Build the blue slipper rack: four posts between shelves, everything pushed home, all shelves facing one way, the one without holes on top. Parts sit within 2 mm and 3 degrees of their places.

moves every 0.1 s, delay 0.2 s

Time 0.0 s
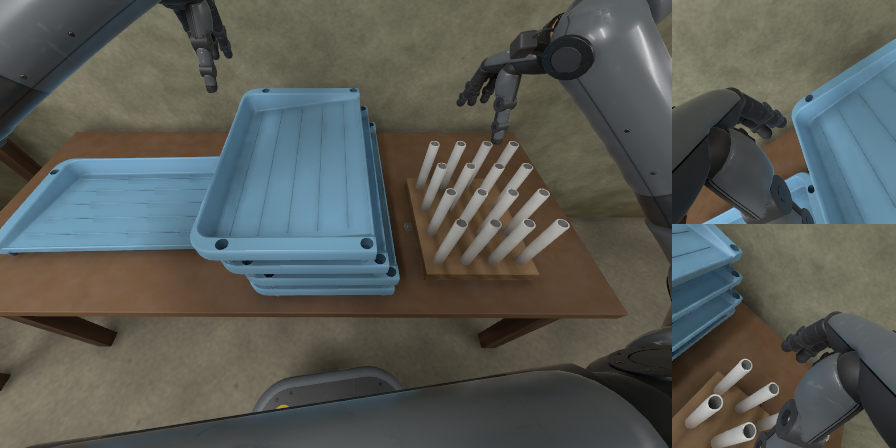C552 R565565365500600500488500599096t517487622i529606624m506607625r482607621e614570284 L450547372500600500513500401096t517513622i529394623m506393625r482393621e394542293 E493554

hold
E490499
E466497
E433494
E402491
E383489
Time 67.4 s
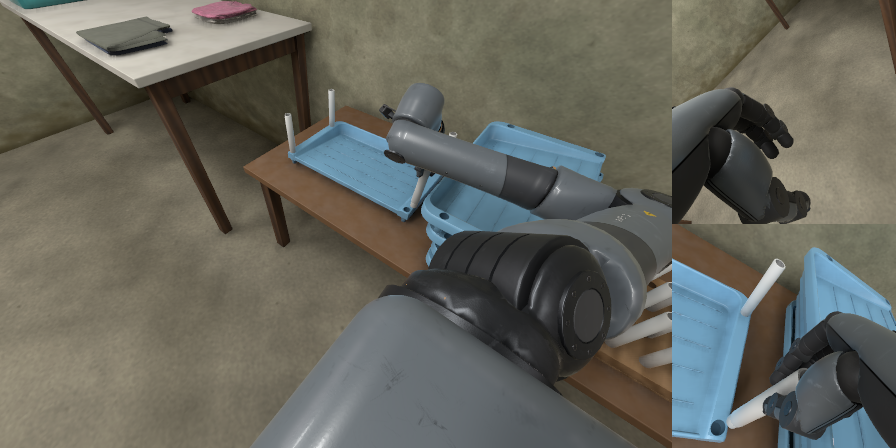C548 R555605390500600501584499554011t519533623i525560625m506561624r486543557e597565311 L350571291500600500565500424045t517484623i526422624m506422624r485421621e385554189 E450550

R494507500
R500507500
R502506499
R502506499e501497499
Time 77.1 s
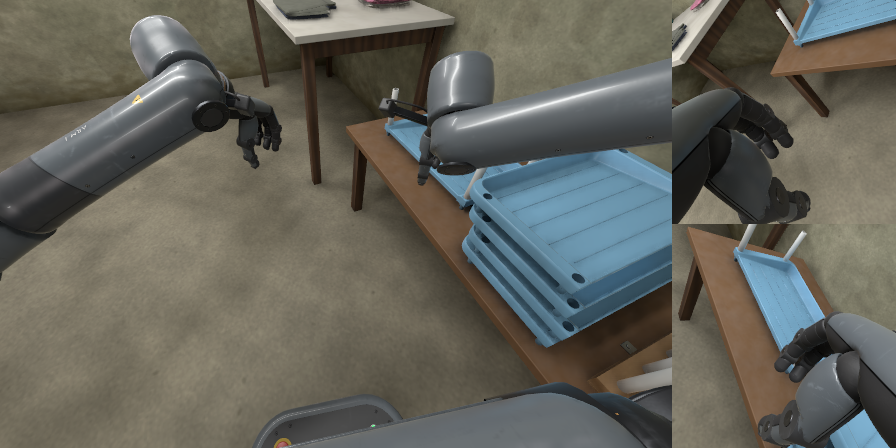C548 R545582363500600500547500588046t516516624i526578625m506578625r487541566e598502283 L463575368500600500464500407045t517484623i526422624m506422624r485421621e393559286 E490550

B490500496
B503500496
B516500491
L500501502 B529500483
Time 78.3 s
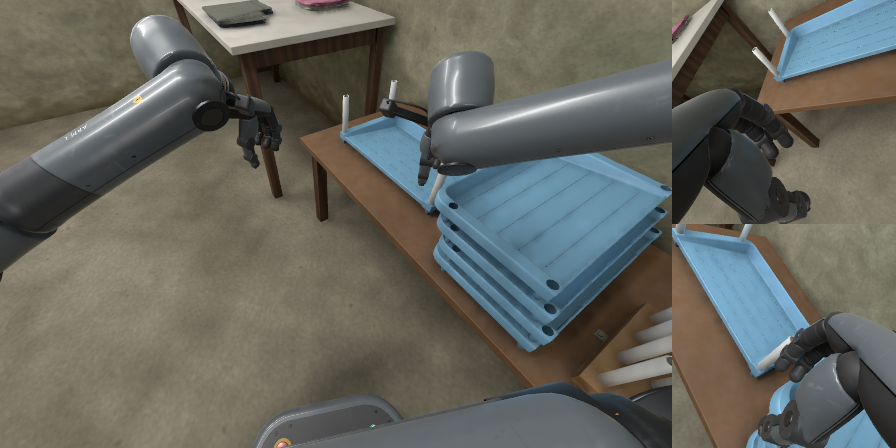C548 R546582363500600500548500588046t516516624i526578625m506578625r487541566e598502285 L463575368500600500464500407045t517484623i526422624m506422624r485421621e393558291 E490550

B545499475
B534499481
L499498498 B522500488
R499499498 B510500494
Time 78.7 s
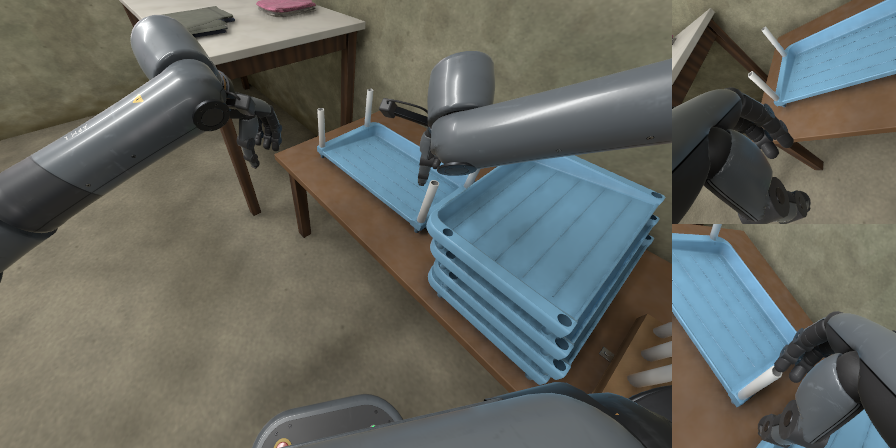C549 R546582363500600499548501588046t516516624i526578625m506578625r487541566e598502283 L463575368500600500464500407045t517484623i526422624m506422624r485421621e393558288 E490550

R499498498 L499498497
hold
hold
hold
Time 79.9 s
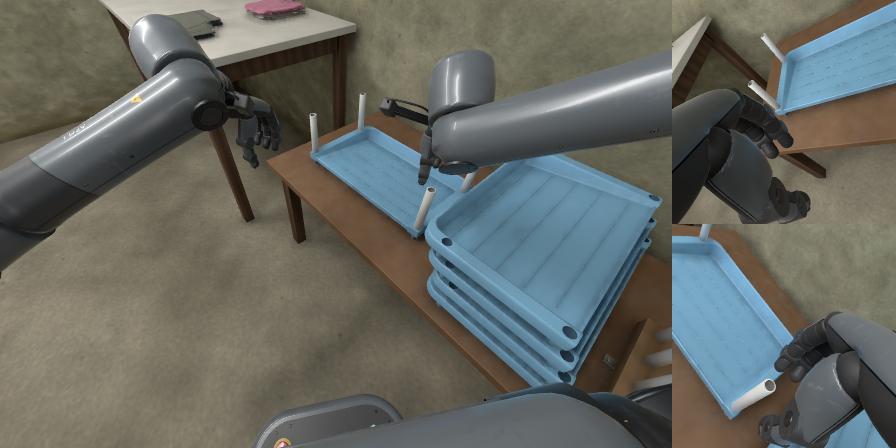C548 R547581363500600500548500588046t516516624i526578625m506578625r487541566e597499281 L464575367500600500464500407045t517484623i526422624m506422624r485421621e394558286 E490550

R554493497500502500500 L537502486500503500500
R554494497500502499500e546574478 L538502486500504500500
R553495498500502499500 L537502486500504500500
R555494499 L537503486500504500500
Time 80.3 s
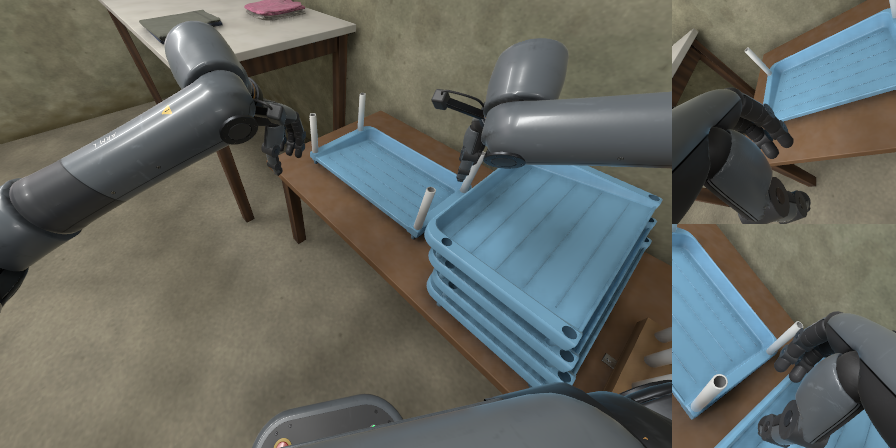C548 R570578362499600500550501587046t516516624i526578625m506578625r487541566e619524269 L479575362500600500459500409045t517484623i526422624m506422624r485421621e400560292 E490550

R555494499500502499500 L537502486500504500500
R557494499500503499500 L537503485500504500500
R557495500500504499500 L538503486500504500500
R556496502500504499500e501514488 L539503486500505500500e522497512
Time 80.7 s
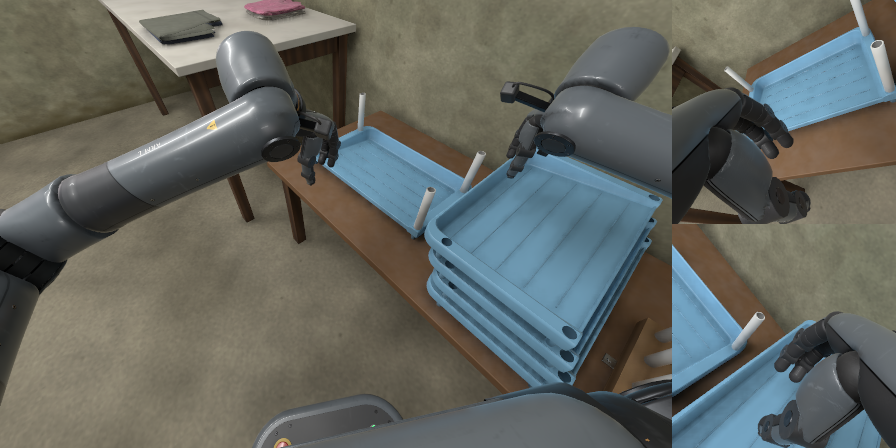C548 R593576362499600500552500585046t516516624i526578625m506578625r487541566e625548261 L496577356500600500453500412045t517484623i526422624m506422624r485421621e408560297 E490550

R555497504500504499500e501506490 L539504486500505500500
R555497505500504499500 L539504485500505500500
R554498507500504500500 L540505484500506500500
R553500509500504500500 L541506485500506499500
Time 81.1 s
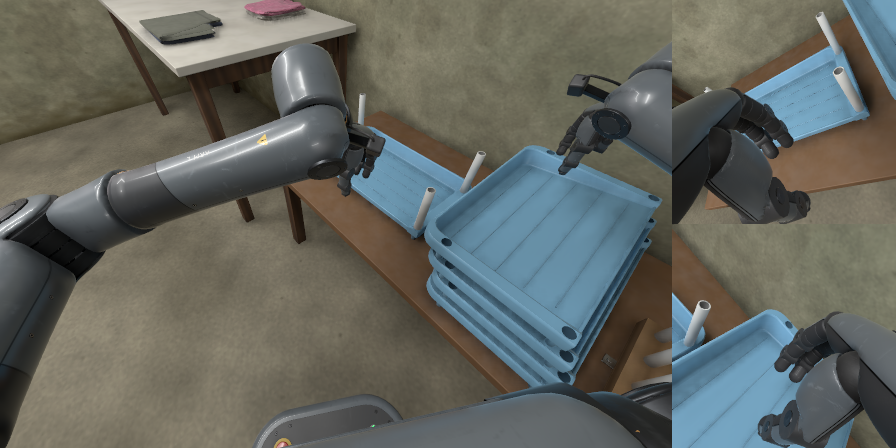C548 R614574362499600500556501583046t516516624i526578625m506578625r487541566e626553257 L510578350499600500448500415045t517484623i526422624m506422624r485421621e416560301 E490550

R552503512500505499500 L542507484500507499500
R551506516500506499500e499484512 L543508484500507500500
R544509520501506499500 L540509485500507500500
R535512524501506499500 L535510487500508499500
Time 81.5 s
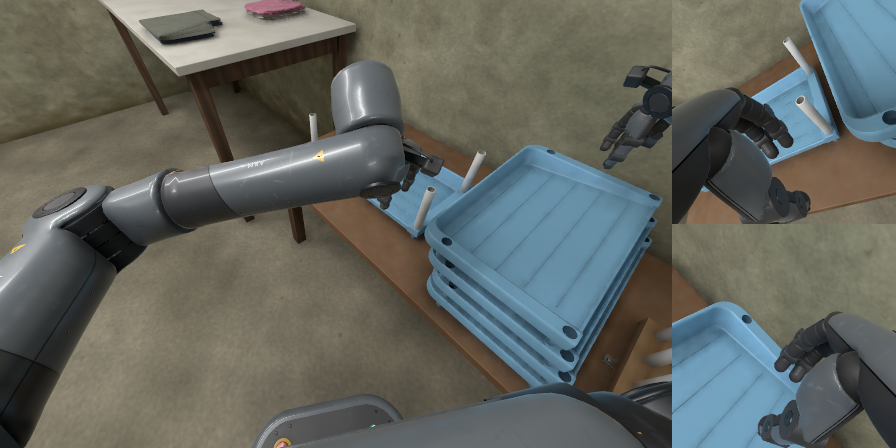C548 R640575367499600499562501578046t516516624i526578625m506578625r487541566e625550261 L531581343499600500439499421045t517484623i526422624m506422624r485421621e432559306 E490550

R527514526500506499500 L530509489500508499500e520498502
R519514526501507499500e493492528 L523509492500507500500
R512514526502507499500e493519530 L518510493500506500500
R505518528501506500500e489536535 L516510494500506499500
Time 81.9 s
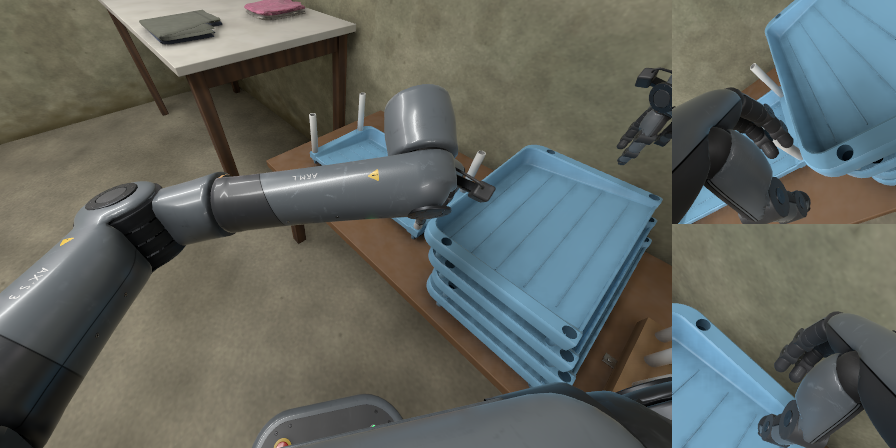C548 R655580377500600498569501572046t516516624i526578625m506578625r487541566e623542271 L546585337499600500431499428045t517484623i526422624m506422624r485421621e442559307 E490550

R499520530500505500500e484535537 L513509495500506499500
R494520531500505499500e481526537 L510509497500505500500
R494512521501504499500 L506506498500503500500
R496504509501502499500
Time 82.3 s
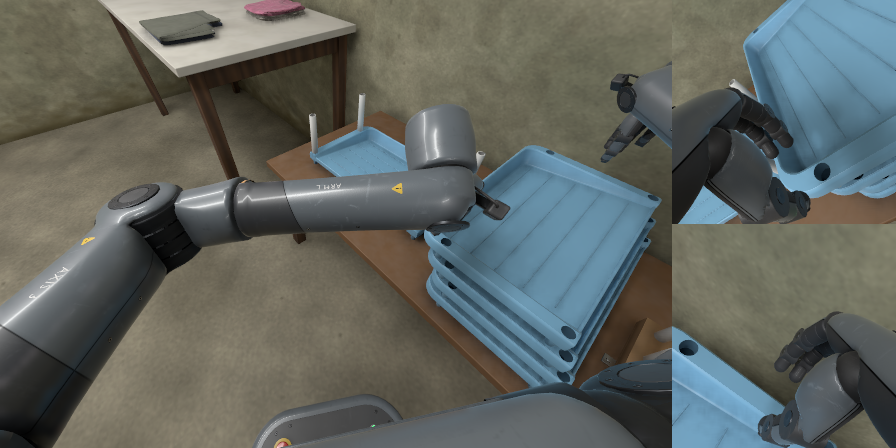C548 R657588388499600499575502566046t516516624i526578625m506578625r487541566e616556287 L552589335499600500424499435045t517484623i526422624m506422624r485421621e445561307 E490550

hold
hold
R500500500
R501500499 L500500500
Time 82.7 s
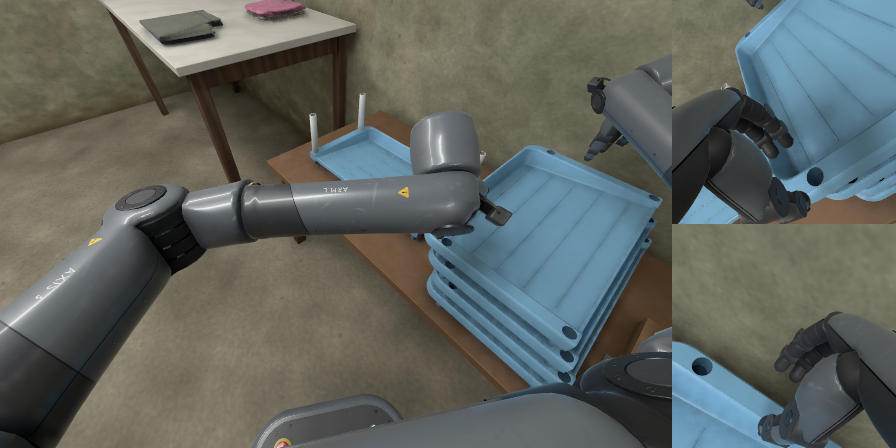C548 R656590392500600500577500564046t516516624i526578625m506578625r487541566e615557289 L553590334499600500423499436045t517484623i526422624m506422624r485421621e446561307 E490550

R500501499 L503501496
R500503500 L511503486
R501507500500501500500 L521505476
R503509499 L528507467501501500500
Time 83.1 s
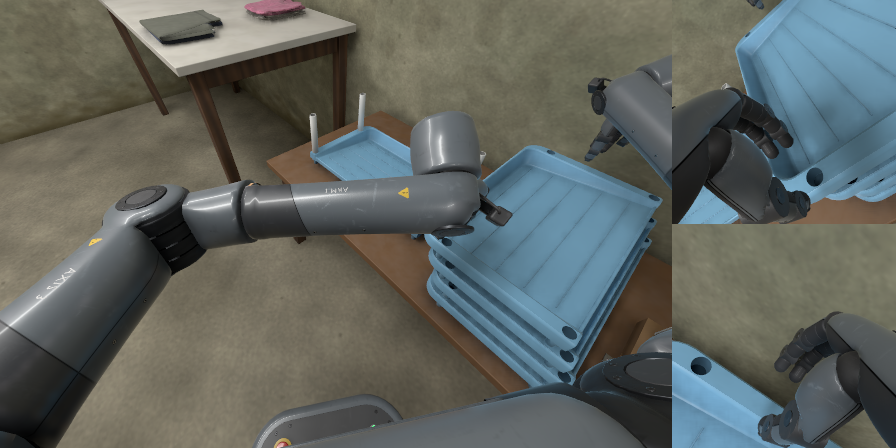C548 R656591392500600500577500564046t516516624i526578625m506578625r487541566e615557289 L554591333500600500423499436045t517484623i526422624m506422624r485421621e447561307 E490550

R503512499500501500500 L530509465
R503517499500501500500 L527514467e523496497
R502522500500501500500 L521519476e515487500
R500525500 L511524488e507488501
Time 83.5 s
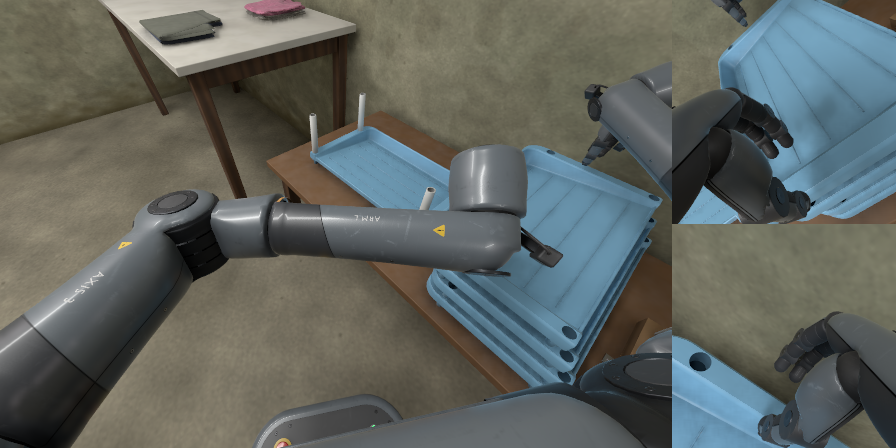C548 R657595392500600500578500563046t516516624i526578625m506578625r487541566e615559289 L566594320500600500423500436045t517484623i526422624m506422624r485421621e458561305 E490550

R499522500 L502522496e501494501
R499512500 L499512500e498497501
R500503500 Le499498501
hold
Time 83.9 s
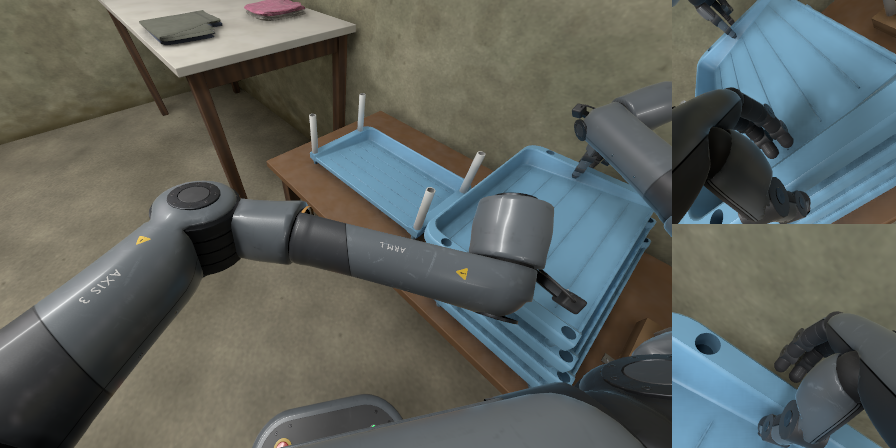C548 R657605392500600500578500562046t516516624i526578625m506578625r487541566e614563289 L570604314499600500423500436045t517484623i526422624m506422624r485421621e459558306 E490550

Rt500506500i500495500m500496500 Lt500495500i500504500m500504500r500505500
Rm500495500 Li500505500
Rt500501500i499494500m500495500 Lt500495500m500504500r500505500
Ri499494500m500495500 Lt500496500i500499500m500499500r500505500
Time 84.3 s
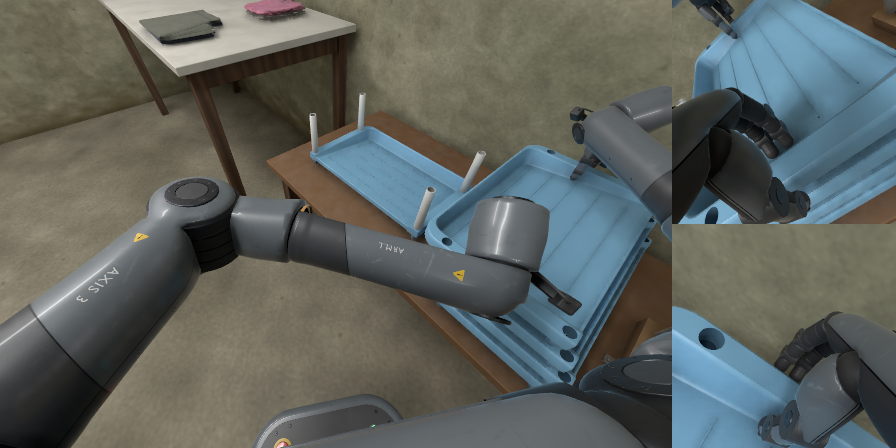C548 R658605392500600500578500562042t516518624i526575625m506576625r487541566e614563289 L570603315500600500423500436041t517482623i526424625m506424624r485424621e459557306 E490550

Ri499494500m500495500 Lt500497500i500499500r500505500
Ri499494500m500495500 Lt500497500r500501500
Ri499494500m500495500 Lt499500500
Ri500499500m500495500 Lt501485497i499509499m500505499r500503499
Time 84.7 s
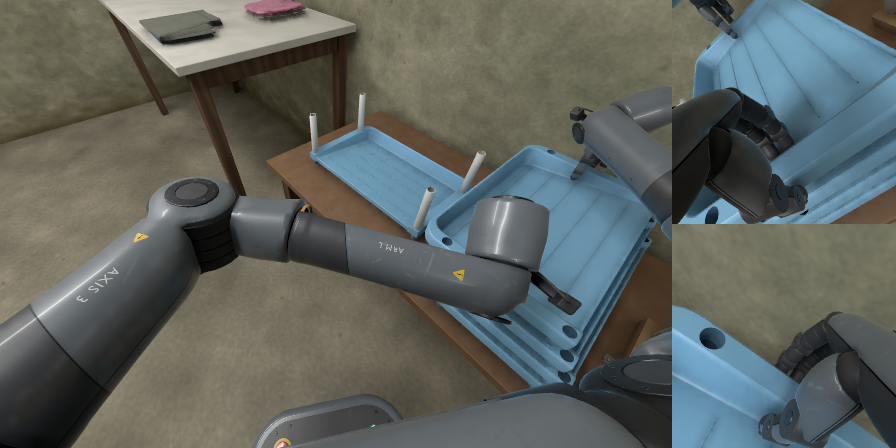C548 R658605392500600500578500562036t516516624i525568625m506570625r487541566e614563289 L570603315500600500423500437037t517478623i526424625m506424624r485428621e459557306 E490550

Rt501508499i500495499m500498499 Lt503465487i498520495m500511497r500506498
Rt503530493i499485495m500489495r500500498 Lt507451474i498529490m500516495r501508498
Rt505547481i498475490m500480490r500500497 Lt507452474r501508498
Rt507554474i498471487m500475487 Lt507451473i498530489m500515495
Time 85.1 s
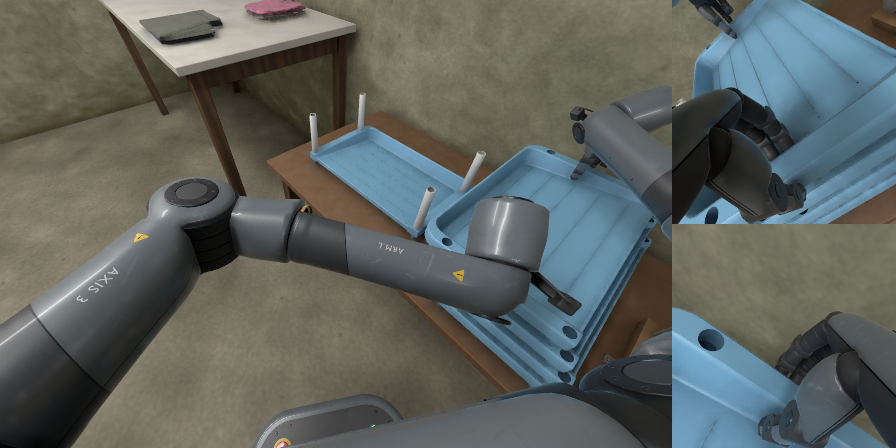C548 R658605392500600500578500562033t516517624i525566625m506567625r487541566e614563289 L570603315500600500423500437031t517475623i526428624m506427624r485428621e459557306 E490550

Rt507552475r500500497 Lr501509498
Rt508553474i497468486m500473486r500500497
hold
Rr500500497
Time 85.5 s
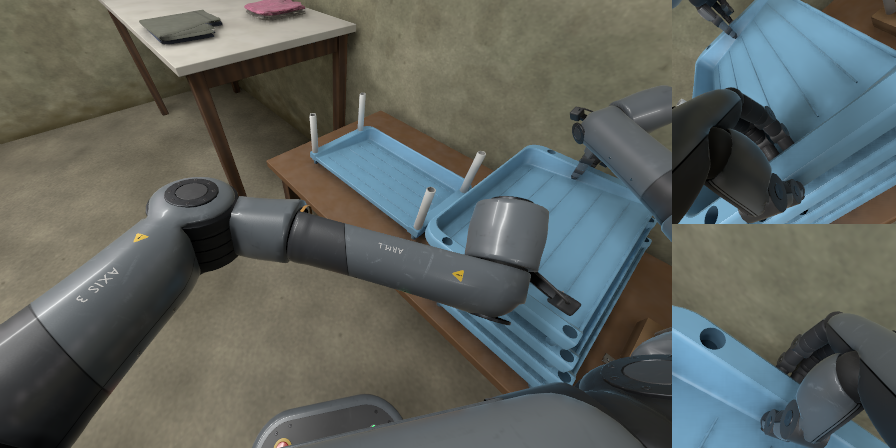C548 R658605392500600500578500562030t516520623i525566625m506567624r487541562e614563289 L570603315500600500423500437030t516474623i526428624m506427624r485428621e459557306 E490550

hold
hold
Rr500501498
hold
